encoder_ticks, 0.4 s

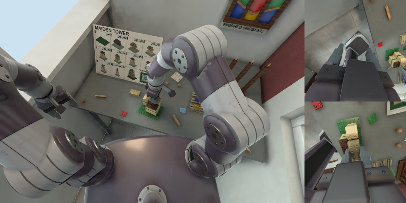R joints -25 12 41 97 0 30 -35, 372 -42 129, -1 -1 -100, 87 -49 0, 30. L joints 35 -6 29 119 0 39 -1, 283 344 228, 0 0 -100, 57 -82 0, 71. Torso joints 688. Base. Camera 6 -3 784, 47 -3 -88, -6 -100 0
1760,2190,2519,3148,2045,2387,1646,30,2447,1977,2373,3403,2051,2488,2042,71,688,0,0,2048

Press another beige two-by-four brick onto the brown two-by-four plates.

1758,2205,2524,3139,2045,2375,1649,0,2447,1977,2373,3402,2051,2488,2042,71,688,0,0,2048
